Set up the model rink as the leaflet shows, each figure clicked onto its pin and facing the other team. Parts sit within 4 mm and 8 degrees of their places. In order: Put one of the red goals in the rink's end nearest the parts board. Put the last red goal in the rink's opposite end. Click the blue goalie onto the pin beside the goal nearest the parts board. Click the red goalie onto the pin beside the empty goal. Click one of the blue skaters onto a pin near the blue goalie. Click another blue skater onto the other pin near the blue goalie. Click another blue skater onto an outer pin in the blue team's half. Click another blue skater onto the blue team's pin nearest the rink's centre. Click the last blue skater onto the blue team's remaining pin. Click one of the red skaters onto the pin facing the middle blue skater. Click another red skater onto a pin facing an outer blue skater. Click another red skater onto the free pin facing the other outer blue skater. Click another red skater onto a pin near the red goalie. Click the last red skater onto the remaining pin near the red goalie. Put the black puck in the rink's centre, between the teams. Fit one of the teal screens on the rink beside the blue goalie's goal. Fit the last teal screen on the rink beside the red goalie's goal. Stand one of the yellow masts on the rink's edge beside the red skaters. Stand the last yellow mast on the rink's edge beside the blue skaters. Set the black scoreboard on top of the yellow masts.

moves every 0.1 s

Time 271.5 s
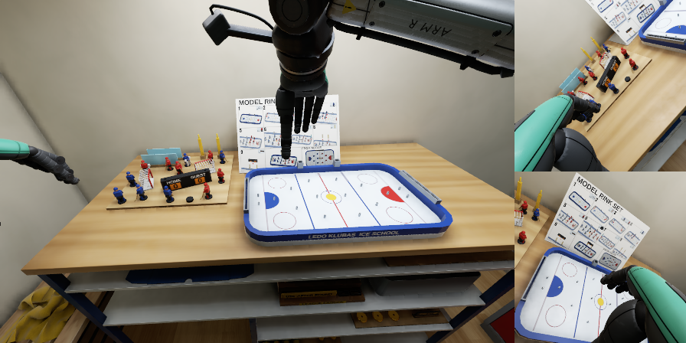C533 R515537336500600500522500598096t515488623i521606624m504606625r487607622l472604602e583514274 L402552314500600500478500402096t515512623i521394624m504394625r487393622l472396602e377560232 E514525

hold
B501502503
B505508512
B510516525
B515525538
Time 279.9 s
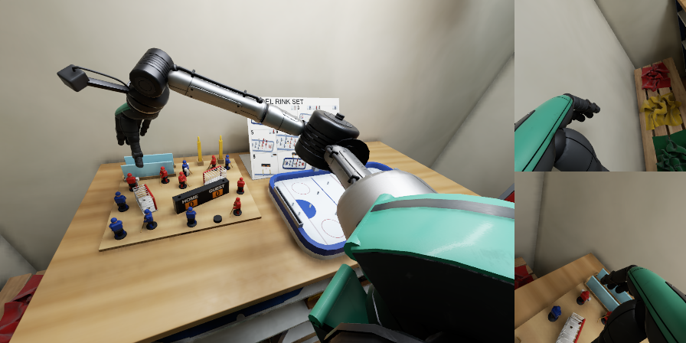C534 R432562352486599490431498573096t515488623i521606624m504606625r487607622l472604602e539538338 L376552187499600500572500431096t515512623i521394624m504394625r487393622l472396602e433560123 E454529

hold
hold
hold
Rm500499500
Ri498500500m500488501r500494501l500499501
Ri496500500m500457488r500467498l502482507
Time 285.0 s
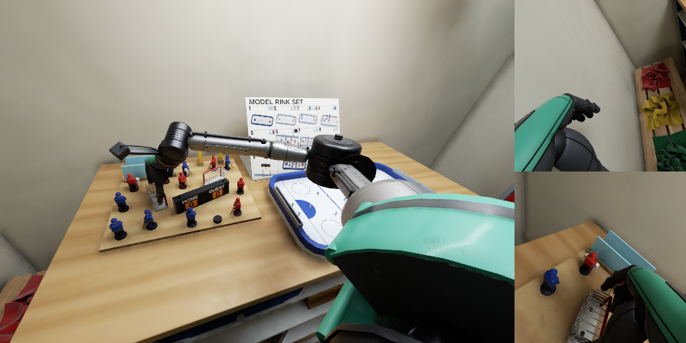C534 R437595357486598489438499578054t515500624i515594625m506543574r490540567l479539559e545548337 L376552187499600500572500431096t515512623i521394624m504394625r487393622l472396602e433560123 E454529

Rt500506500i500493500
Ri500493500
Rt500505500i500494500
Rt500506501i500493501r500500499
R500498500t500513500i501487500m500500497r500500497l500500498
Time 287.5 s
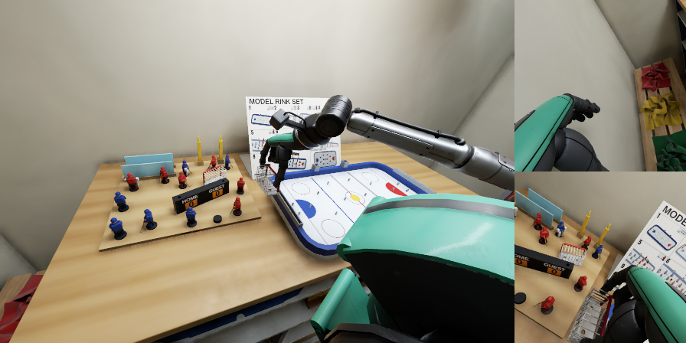C534 R519572356483598494459499591046t515505625i515587625m506545562r490543556l478542551e610533292 L376552186499600500572500431096t515512623i521394624m504394625r487393622l472396602e433560123 E454529

R556514498500505499500e515502448
R548521499499504500500e510504457
R538526500499503500500e505503469
R523527500e502500483
R509524499500501499500e501500493
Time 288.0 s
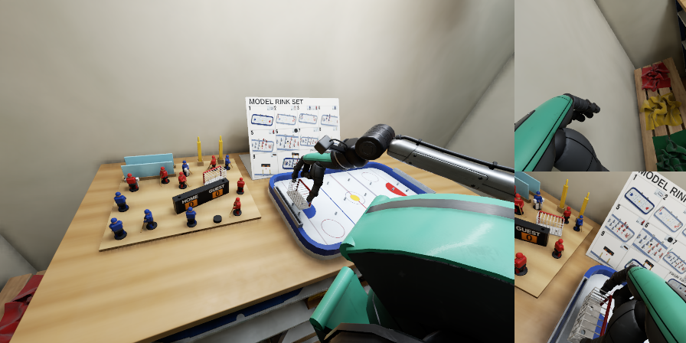C534 R541583355483598494464499593046t515505625i515587625m506545562r490543556l478542551e615534273 L376552187499600500572500431096t515512623i521394624m504394625r487393622l472396602e433560123 E454529

R501514500
R500505500
hold
hold
R499501501500501500500
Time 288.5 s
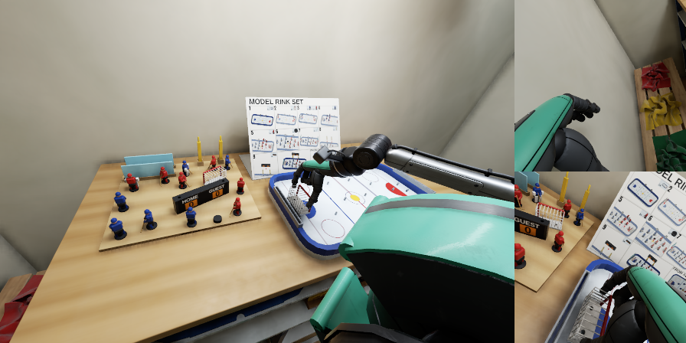C534 R541587355483598494465499594046t515505625i515587625m506545562r490543556l478542551e615534272 L376552187499600500572500431096t515512623i521394624m504394625r487393622l472396602e433560123 E454529

R499503502500502501500
R499505502500502501500
R500506501
R500509500
R500510500
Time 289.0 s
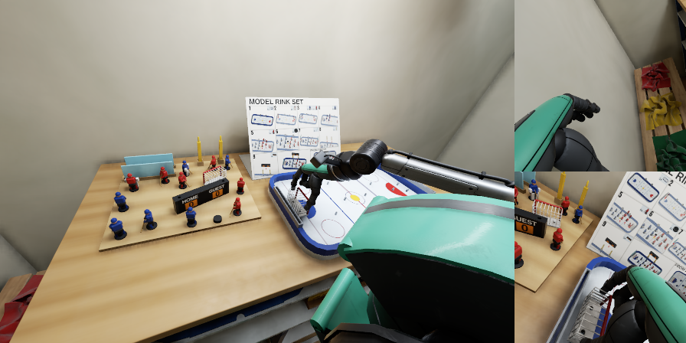C534 R541590356482598495467499594046t515505625i515587625m506545562r490543556l478542551e615534273 L376552187499600500572500431096t515512623i521394624m504394625r487393622l472396602e433560123 E454529

R500508500
R500505500
R500502500
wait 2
Rt500509500i501491500
R500499500t499500500i500499500
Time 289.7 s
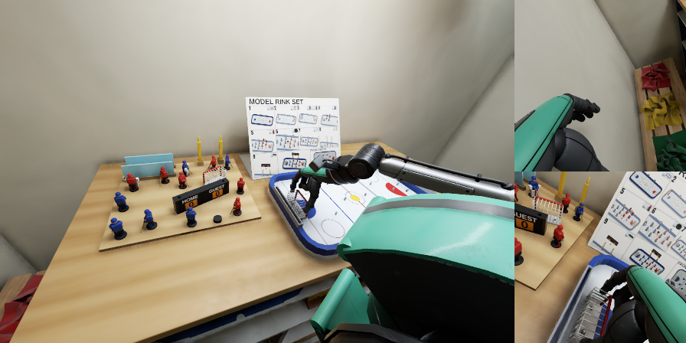C534 R541592356482598495467499594046t515505625i515587625m506545562r490543556l478542551e615534274 L376552187499600500572500431096t515512623i521394624m504394625r487393622l472396602e433560123 E454529

Rt500499500i500501500
Rt500499500i500502500
Rt501499500i500502500
Rt500498500i500502500
Rt500492500i500508500m500499504r500498504l501498502
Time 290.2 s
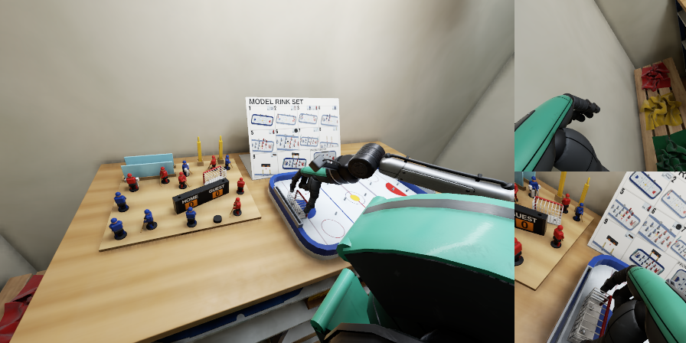C534 R541592356482598495467499594050t515502624i515591625m506545562r490543556l478542551e615534273 L376552187499600500572500431096t515512623i521394624m504394625r487393622l472396602e433560123 E454529

R500498500t500492500i500509500m500498507r500499503l500499503
R500490500m500499509r500498507l501498506
R499482501500501499500t500498500i500502500m500500507r500499504l500499504
R492479509501502498500m500500505r500500504
R483482520501505497500r500500502l500500502e494501533
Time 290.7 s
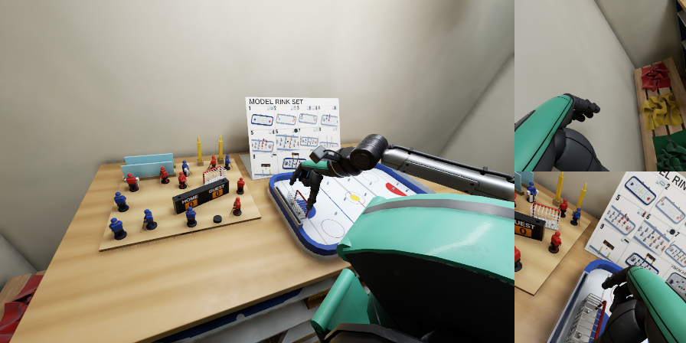C534 R540586357484599496468499595062t515494624i515600625m506543573r490541563l478540556e615533275 L376552187499600500572500431096t515512623i521394624m504394625r487393622l472396602e433560123 E454529

R472489531501508495500e488502553
R463496537502512494500r500500502e479504566
R456499537502515493500r500500502l500500501
R454500535502518493500
R451500531501521492500r500499501l501500501
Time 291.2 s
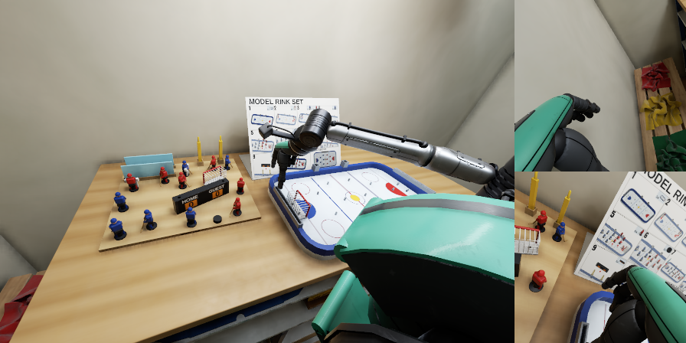C534 R522583374493600500489500599062t515494624i515599625m506543574r490541565l478540559e603535306 L376552187499600500572500431096t515512623i521394624m504394625r487393622l472396602e433560123 E454529

R449500528501523492500
R446500523500525492500
R445501519499527492500l500499501
R444502514499529492500
R444504509498530493500e408506528
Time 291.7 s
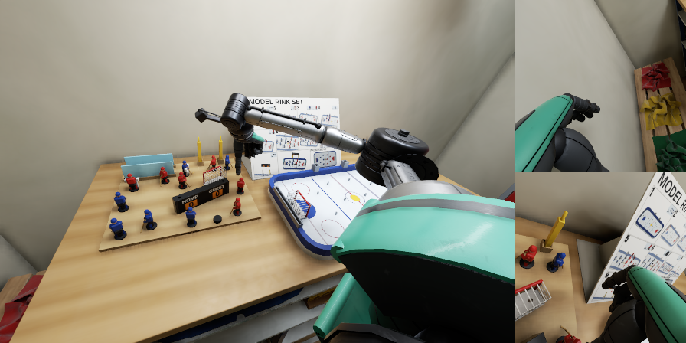C534 R495583385506600498533500594062t515494624i515599625m506543574r490540566l479539560e565542334 L376552187499600500572500431096t515512623i521394624m504394625r487393622l472396602e433560123 E454529

R448506505498529494500
R455507502498526495500
R467510500498519496500
R479511499499512498500
R490508500500506499500
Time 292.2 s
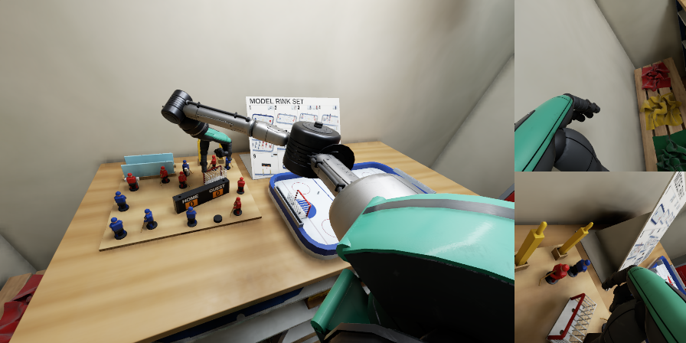C534 R476587386512599489567500574062t515494624i515599625m506543574r490540566l479539560e531543337 L376552186499600500572500431096t515512623i521394624m504394625r487393622l472396602e433560123 E454529

R497503500
hold
R501499500500500500500
hold
hold
R499503499499500500500
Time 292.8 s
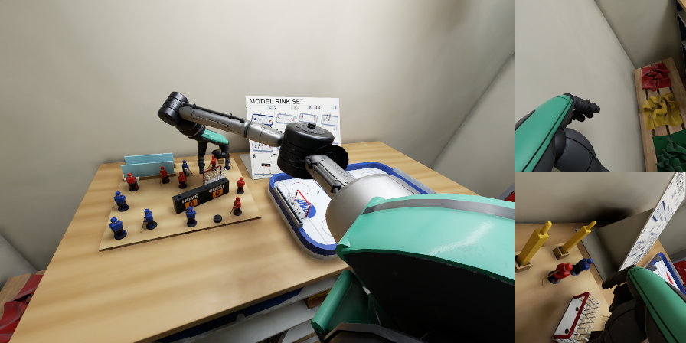C534 R475588386512599489568499573062t515494624i515599625m506543574r490540566l479539560e529543337 L376552186499600500572500431096t515512623i521394624m504394625r487393622l472396602e433560123 E454529

R499506498
R499509498
R500511499
R500512500
R500511500
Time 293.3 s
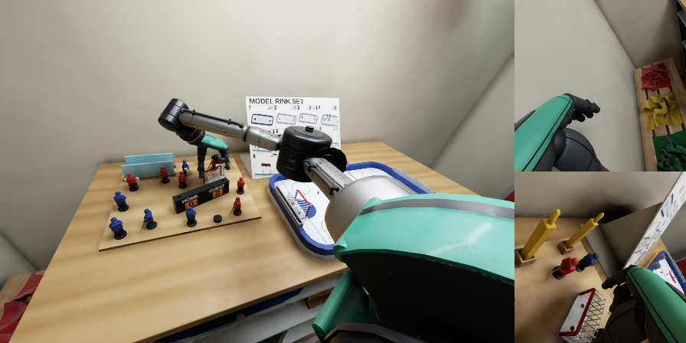C534 R474593385512599488569500573062t515494624i515599625m506543574r490540566l479539560e529546336 L376552186499600500572500431096t515512623i521394624m504394625r487393622l472396602e433560123 E454529

R500507500
hold
hold
hold
R501500500500499500500t500505500i500495500
R501501500
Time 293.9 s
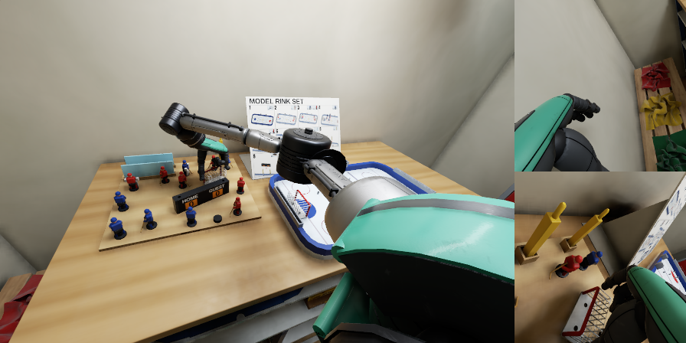C534 R474595385512599488568500573058t515497625i515596626m506543574r490540566l479539560e529546336 L376552186499600500572500431096t515512623i521394624m504394625r487393622l472396602e433560123 E454529

Ri500495500
Rt500504500i500496500
Rt500504500i500495500
Rt500504500i500495500
Rt500504500i500496500
Rt500504500i500495500
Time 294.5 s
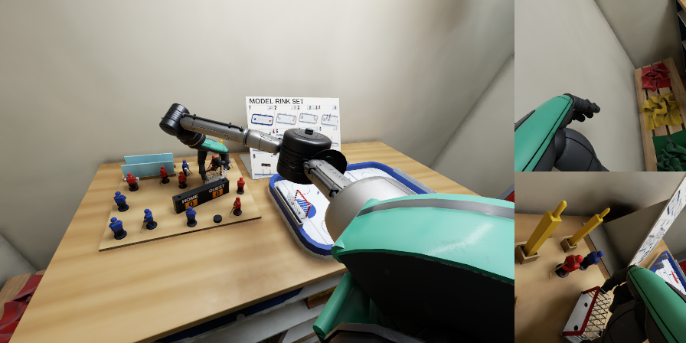C534 R474595385512599488568500573048t515503625i515589625m506543574r490540566l479539560e529547336 L376552186499600500572500431096t515512623i521394624m504394625r487393622l472396602e433560123 E454529

R500498500t500503500i500497500
R500495500t500509500i500490500m500500498r500500498l500501498
R500488500t500516500i501484500m500500497r500500497l501500497
R502480500t500518500i501482500m500500497l501500497
R509469500500499500500t501519499i502481499m500500497r500500497l501501497e510482503
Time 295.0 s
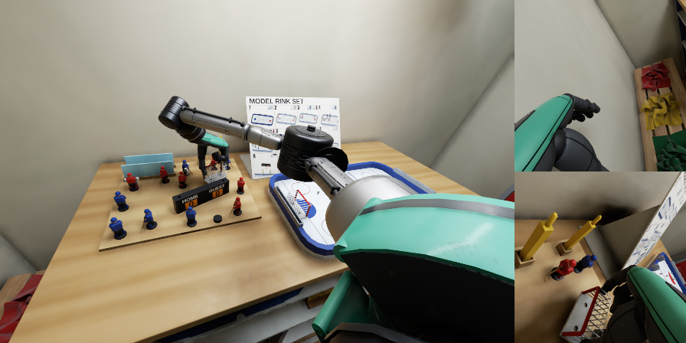C534 R475589385512599489568500574046t515504625i515587626m506543571r491540563l479539557e529545336 L376552186499600500572500431096t515512623i521394624m504394625r487393622l472396602e433560123 E454529

R517461501500497500500i501482499m500500497r500500497l501500497e520473504
R531461501499494500500m500500497l500500498e535473504
R543469502499492500500m500500497r499500497l500500498e547482502
R552481503500491500500e557491498
R556491503500491499500m500500497r500501497l500501498
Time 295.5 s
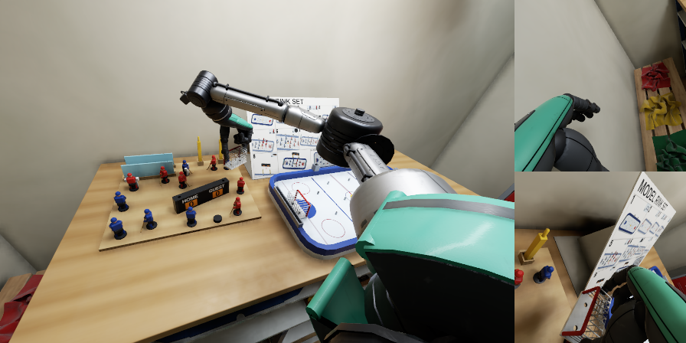C534 R494575386514599490558500581045t515505624i515587626m506543566r490540559l479540554e549535338 L376552186500600500572500431096t515512623i521394624m504394625r487393622l472396602e433560123 E454529

R557497503499490499500
R557498503499490500500
R557499502500490500500m500501498r499501498l500501499
R558500502500490500500
R558500502500490500500
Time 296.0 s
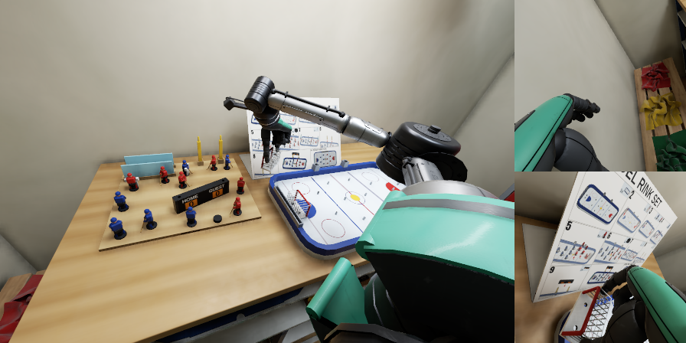C534 R524574388515599493543500590046t515505624i515587626m506544563r490541556l478541552e578536329 L376552186500600500572500431096t515512623i521394624m504394625r487393622l472396602e433560123 E454529

R557500503500490500500m500501499r500502499l500501499
R557499503500490500500
R557499503500490499500
R558499502500490499500
R557500502500490500500e530507463
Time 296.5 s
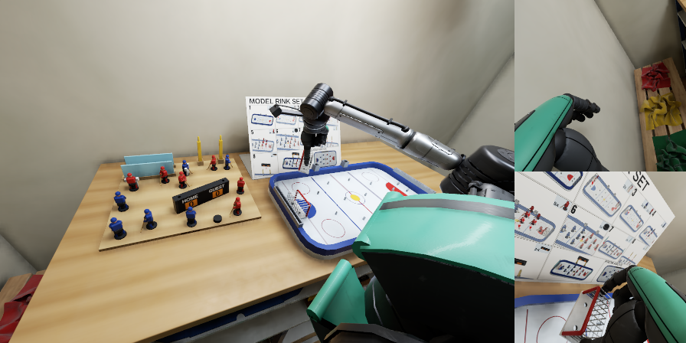C534 R553574390517598496526500597046t515505624i515587626m506545562r490543556l478542551e599538311 L376552186499600500572500431096t515512623i521394624m504394625r487393622l472396602e433560123 E454529

R557500503500490501500
R557500503500490500500
R558500503500490499500
R557500502500490500500
R558501502500490500500
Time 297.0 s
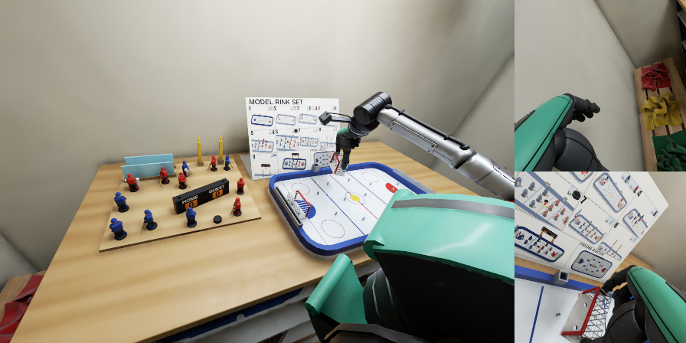C534 R582575392517599499508500600046t515505624i515587626m506545562r490543556l478542551e610541294 L376552187499600500572500431096t515512623i521394624m504394625r487393622l472396602e433560123 E454529

R558501502500489500500e508507478
R558502503500489500500e506507481
R557502503500490500500e504506486
R557503503501490499500e502505493
R557504502501490499500e500508498
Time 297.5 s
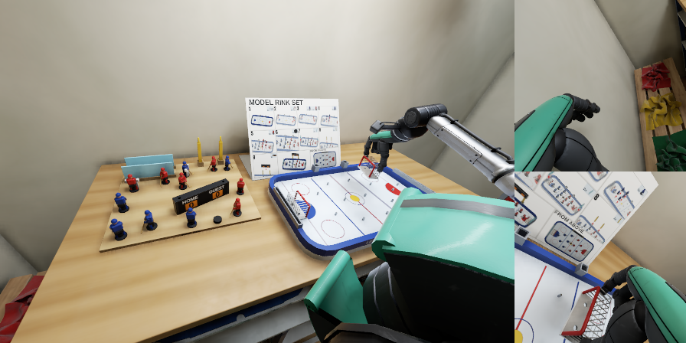C534 R611576394517599502489499599046t515505624i515587626m506545562r490543556l478542551e612543286 L376552187499600500572500431096t515512623i521394624m504394625r487393622l472396602e433560123 E454529

R558505502500490500500
R557504503500489500500
R556507503500489499500
R555510502500490499500
R550512502500491499500
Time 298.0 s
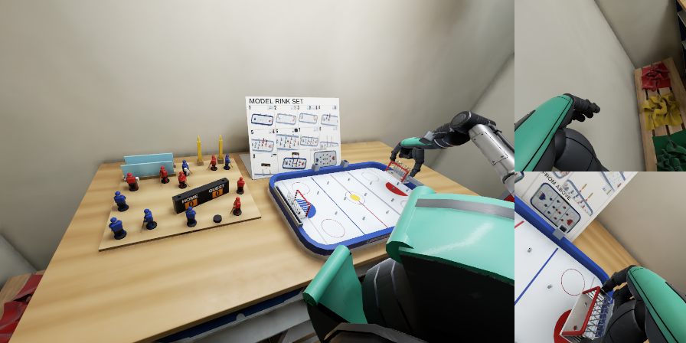C534 R640580395515599505472499596046t515505624i515587626m506545562r490543556l478542551e610545293 L376551186499600500572500431096t515512623i521394624m504394625r487393622l472396602e433560123 E454529

R543514502500493499500
R531516501500495499500t500519499
R520517500500496499500
R511513500
hold
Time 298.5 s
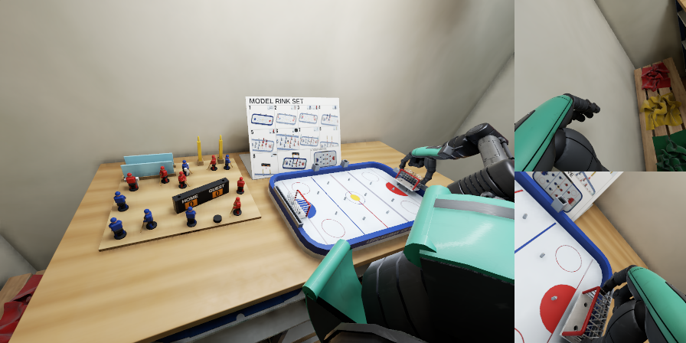C534 R651587396515599507465499594046t515505624i515587626m506545562r490543556l478542551e602542308 L376551186499600500572500431096t515512623i521394624m504394625r487393622l472396602e433560123 E454529

hold
hold
R499499501501500499500
R498499503
hold
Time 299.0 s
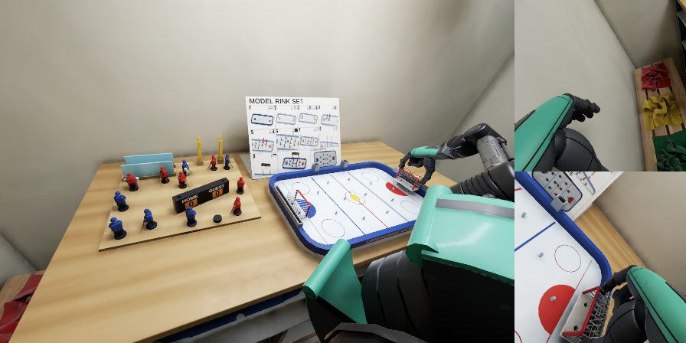C534 R651587397517598508465498593046t515505624i515587626m506545562r490543556l478542551e602542307 L376551186499600500572500431096t515512623i521394624m504394625r487393622l472396602e433560123 E454529

R499499502501500500500
hold
hold
R501501499500499500500
R501502500
